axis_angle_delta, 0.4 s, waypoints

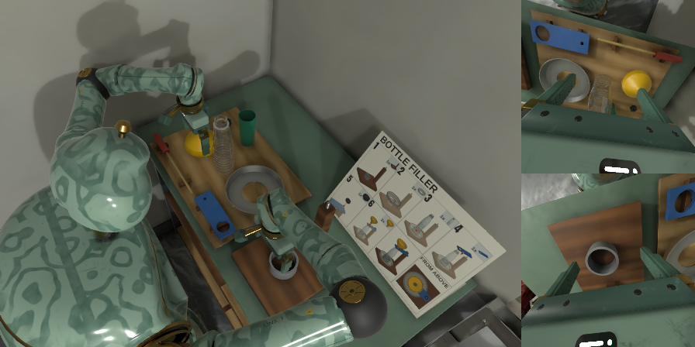R 408 -57 926, 0 0 -100, 0 100 0, 110. L 393 325 1009, 0 0 -100, 0 100 0, 110. Base. Camera 132 -391 1845, 34 49 -80, 84 -54 2

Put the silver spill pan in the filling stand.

right position: 2.4 4.7 -0.6; rotation: 0.74 -0.18 -0.65 9.4; gripper: 7.0
left position: 0.1 0.0 0.0
base: 0.0 0.0 0.0
